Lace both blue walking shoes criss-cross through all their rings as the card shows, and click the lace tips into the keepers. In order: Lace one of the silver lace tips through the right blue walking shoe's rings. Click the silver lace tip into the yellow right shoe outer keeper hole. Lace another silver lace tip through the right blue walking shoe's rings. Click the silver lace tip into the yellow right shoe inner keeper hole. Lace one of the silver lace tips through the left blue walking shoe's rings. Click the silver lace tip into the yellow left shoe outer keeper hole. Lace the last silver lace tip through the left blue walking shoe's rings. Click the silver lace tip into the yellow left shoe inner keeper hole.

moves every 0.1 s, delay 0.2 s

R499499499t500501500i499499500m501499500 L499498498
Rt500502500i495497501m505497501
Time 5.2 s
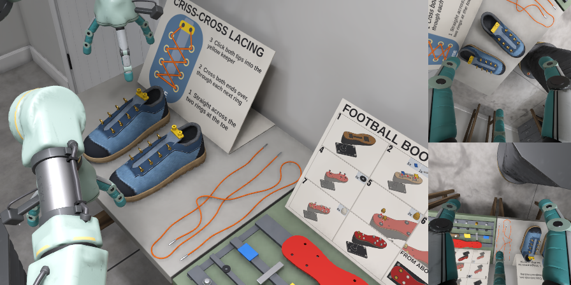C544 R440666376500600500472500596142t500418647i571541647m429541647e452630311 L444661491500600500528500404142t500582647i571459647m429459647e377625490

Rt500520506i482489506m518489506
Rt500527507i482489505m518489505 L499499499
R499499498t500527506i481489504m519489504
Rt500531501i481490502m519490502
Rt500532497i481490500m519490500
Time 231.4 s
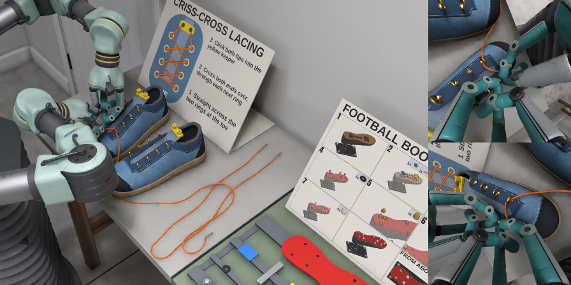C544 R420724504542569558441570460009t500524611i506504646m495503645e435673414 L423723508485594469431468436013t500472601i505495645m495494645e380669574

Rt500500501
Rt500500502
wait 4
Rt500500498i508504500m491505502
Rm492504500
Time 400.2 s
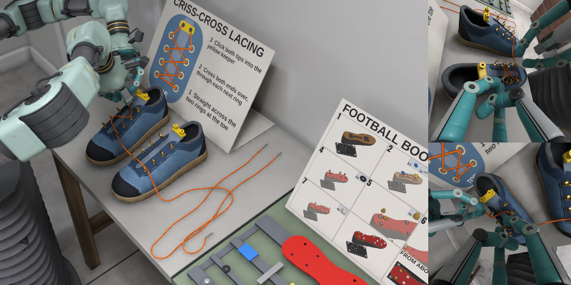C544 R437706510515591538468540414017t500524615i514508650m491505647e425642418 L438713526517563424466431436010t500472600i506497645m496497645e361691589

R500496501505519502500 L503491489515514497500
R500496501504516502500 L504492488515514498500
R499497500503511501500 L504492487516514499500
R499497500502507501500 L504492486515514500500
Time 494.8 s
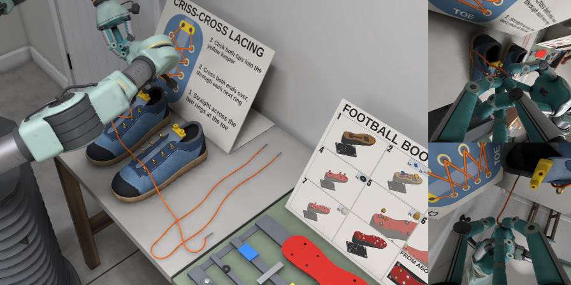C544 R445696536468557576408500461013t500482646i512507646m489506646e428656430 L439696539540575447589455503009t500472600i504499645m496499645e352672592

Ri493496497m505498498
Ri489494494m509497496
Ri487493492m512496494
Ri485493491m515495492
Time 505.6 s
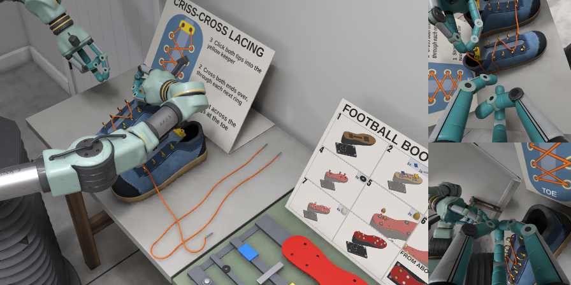C544 R446706525442534574521594473000t500491646i505504644m493503645e433684429 L419708532553578467444503417021t500472601i512493647m488493647e336674597

R499504500500500496500 Lt500500502
R499504499
R498503499
R498503498 Lt500500498
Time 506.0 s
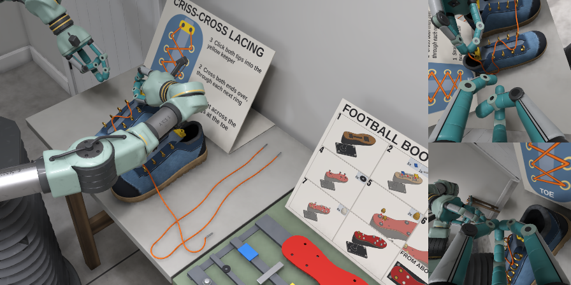C544 R447707525443536574524593473000t500491646i505504644m493503645e433684429 L419708532553578467444503417021t500472602i512493647m488493647e336674597

R498502498
hold
hold
Lt500500501
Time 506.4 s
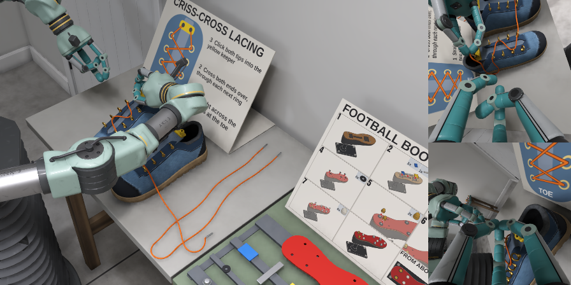C544 R447709525443536574525593473000t500491646i505504644m493503645e433685429 L419708532553578467444503417021t500472601i512493647m488493647e336674597

hold
Lt500500502
Lt500500501
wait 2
Lt500500499
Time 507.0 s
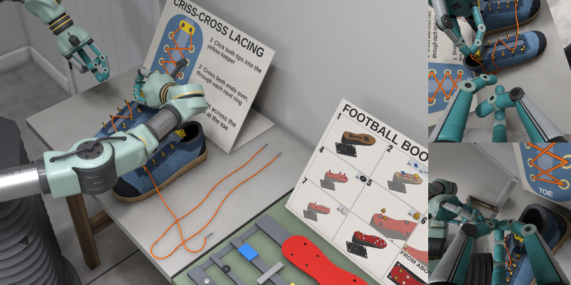C544 R447709525443536574525593473000t500491646i505503644m493503645e433685429 L419708532553578467444503417021t500472602i512493647m488493647e336674597

Lt500500498
hold
R498500499
Lt500500501
Lt500500502
R498501498
hold
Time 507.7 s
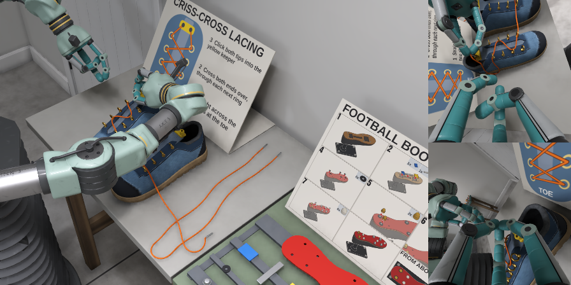C544 R446709525443536574525593473000t500491646i505503644m493503645e433685429 L419708532553578467444503417022t500472601i512493647m488493647e336674597

hold
Lt500500499
Lt500500498
hold
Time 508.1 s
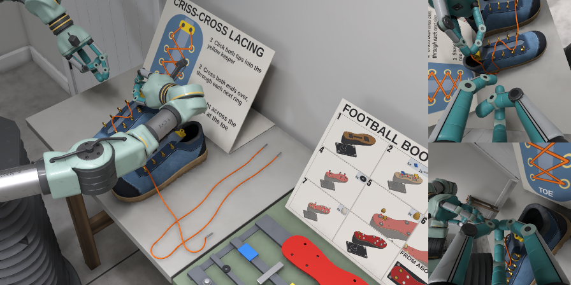C544 R446709525443536574525593473000t500491646i505503644m493503645e433686429 L419708532553578467444503417021t500472602i512493647m488493647e336674597

hold
Lt500500501
hold
R499502499 Lt500500502
R499503499
R498504499
R498505498
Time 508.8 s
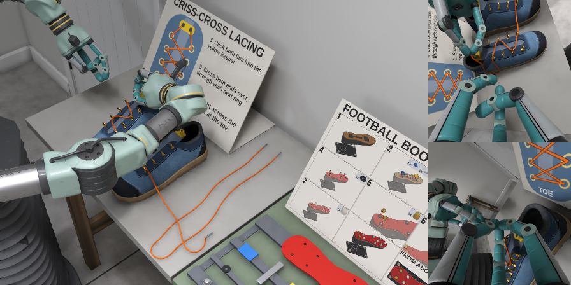C544 R446709525443536574525593473000t500491646i505503644m493503644e433686429 L419708532553578467444503417022t500472602i512493647m488493647e336674597

R499505498 Lt500500499
R500505498 Lt500500498
R500505498
R500506498
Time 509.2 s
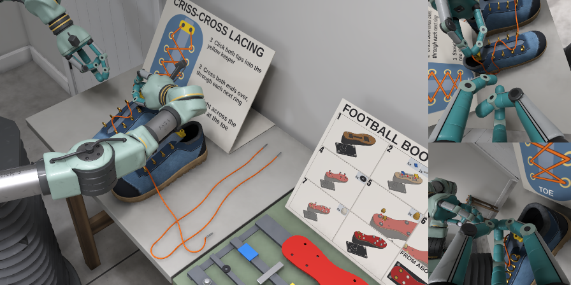C544 R446710525443536574525593474000t500490647i505501644m493502644e433686429 L419708532553578467444503417022t500472602i512493647m488493647e336674597

R500505498 Lt500500501
R500505498
hold
R500505499 Lt500500501
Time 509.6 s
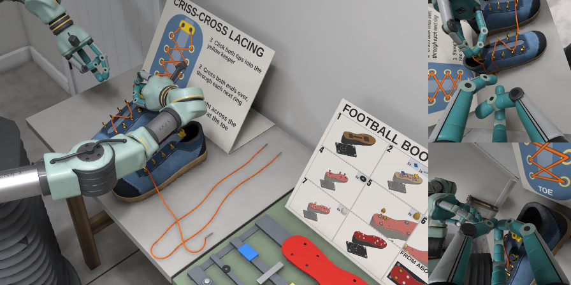C544 R446711525443536574524593474000t500489647i505501643m493502644e433687429 L419708532553578467444503417022t500472601i512493647m488493647e336674597

R500505499
Lt500500499
R500505498 Lt500500498
hold
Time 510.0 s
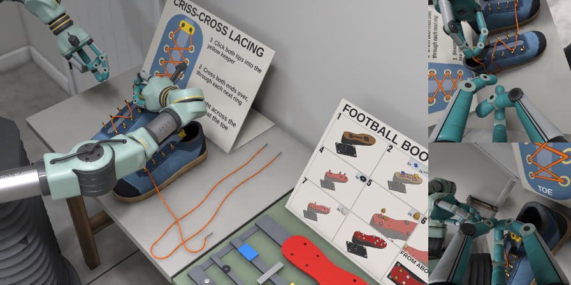C544 R446712525443536574524593474000t500487648i505500643m493502644e433687429 L419708532553578467444503417022t500472603i512493647m488493647e336674597

R500504498
Lt500500501
hold
Lt500500502
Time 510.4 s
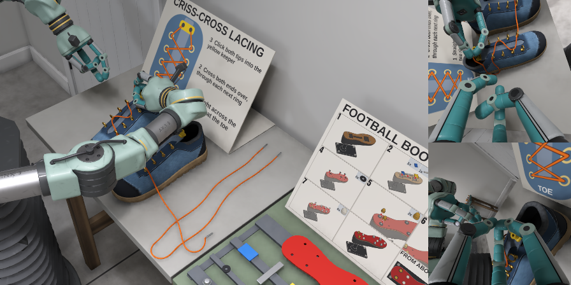C544 R446712525443536574524593474001t500487648i505499643m493502644e433688429 L419708532553578467444503417022t500472601i512493647m488493647e336674597

R500504498 Lt500500501
hold
R500505497
Lt500500499
R500506498 Lt500500498
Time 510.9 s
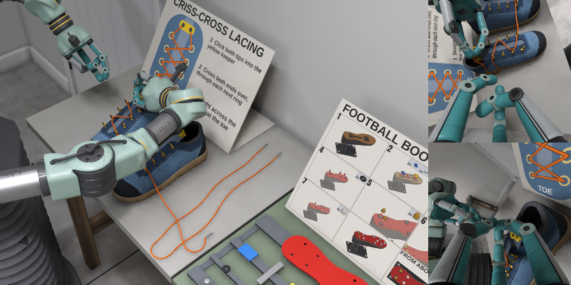C544 R446712525443536574524593474001t500487648i505499643m493502644e433688429 L419708532553578467444503417022t500472603i512493647m488493647e336674597

Ri498502500m504498498
R499501499500500499500
Lt500500501
R498501499
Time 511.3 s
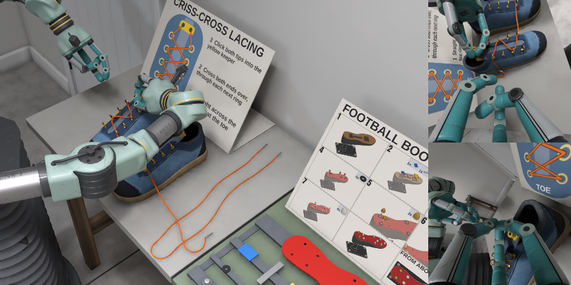C544 R446713525443536574524593473000t500489647i504500642m494503644e433688429 L419708532553578467444503417022t500471601i512493647m488493647e336674597

Lt500500502
hold
R498499498i497501500
Lt500500499
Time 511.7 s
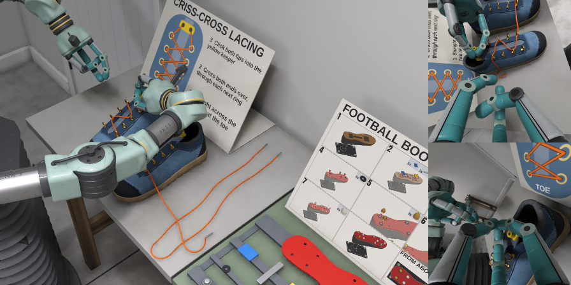C544 R446714525443536574525593473000t500489647i505500643m493501644e433688429 L419708532553578467444503417022t500471602i512493647m488493647e336674597

Lt500501498
R499499499
hold
Rm505500498
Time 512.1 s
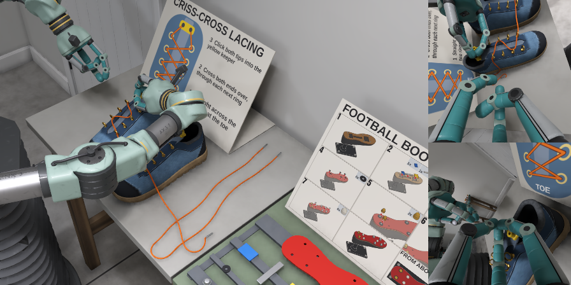C544 R446714525443536574525593473000t500489647i505500644m493502644e433688428 L419708532553578467444503417022t500472602i512493647m488493647e336674597

R498498499i497501499 L500499499499500502500t500499501
R498496499 L501500499498499504500t500499502
R497490498500502500500 L504503500496499509500
R497483497500504500500 L506507501494498514500
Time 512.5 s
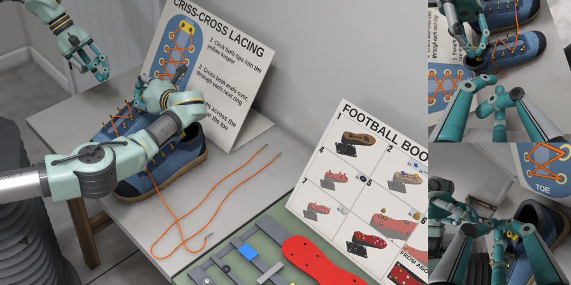C544 R446714525443536574525593473000t500489647i505500644m493502645e433688429 L419708532553578467444503417021t500472601i512493647m488493647e336674597

R495476495498509499500 L508511502492497519500
R492472493497514499500 L509515501491496522500t500500499
R489471491497519499500 L510519501492496524500t500501498
R486472489497523500500 L511523502492496524500
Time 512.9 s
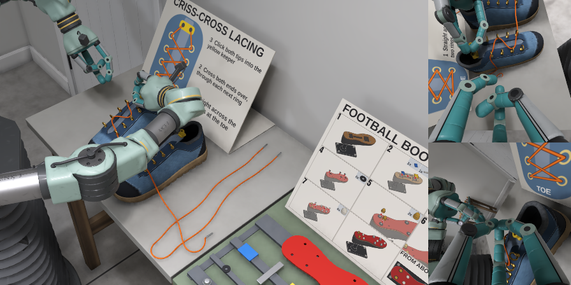C544 R446710525446537575524593471000t500490647i505501644m493503645e434686424 L420710533543583463447490416022t500471603i512493647m488493647e340674596

R485476489497525500500 L512526502493496524500
R484479489498526500500 L512528502494495525500t500500501
R483483489498526500500 L511529502495495525500
R483485490499526501500 L511529502496496524500
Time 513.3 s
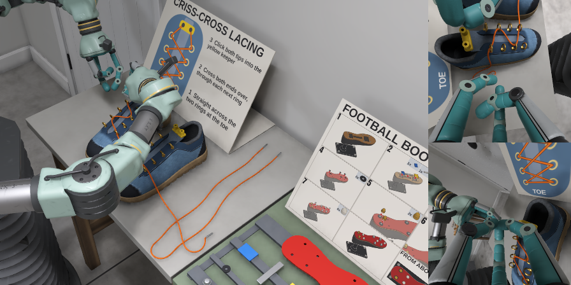C544 R443701522466541584517591462000t500490647i505501644m493503645e436678407 L424718533521588456456468416021t500472601i512493647m488493647e350675593

R483488490500525501500 L509527501497496522500
R484491491501524501500 L508524501498497518500
R487493491501520501500 L505518501500498513500
R492495492501515501500 L503512500500499507500t500500499
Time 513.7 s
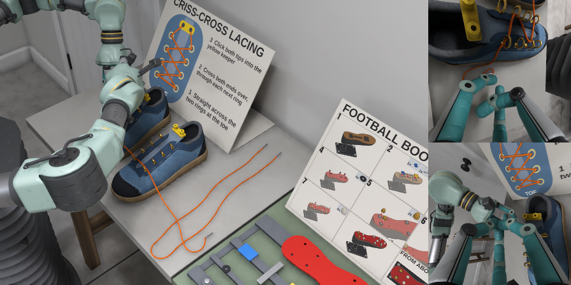C544 R439697520489543589507590457000t500490647i505501644m493503645e433657398 L427727534500588452470455416021t500472602i512493647m488493647e362678588

R497496493501509500500 L502506499500499503500
hold
hold
R499499499500501500500 L499499499t500500501
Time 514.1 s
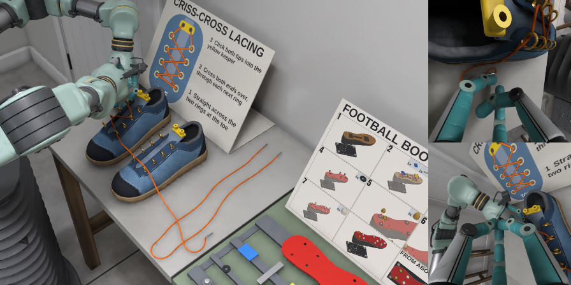C544 R436696518508542590496591458000t500490647i505501644m493503645e421633405 L428733535489587451479450416021t500472601i512493647m488493647e368679585

hold
hold
hold
hold
